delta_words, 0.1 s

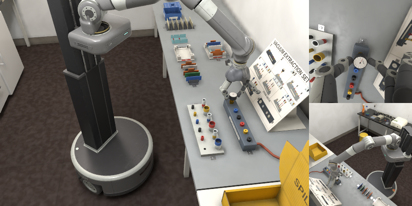R 371 907 1068, 0 100 0, 95 0 30, 43, tips 0 -34 176, 30 121 160, 0 32 178, -30 121 160. Base. Camera 1006, -2 67 75, 100 3 0

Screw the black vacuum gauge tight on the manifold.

R right 0 ccw 15 close 7t500504500i500504496m500496500r500504496
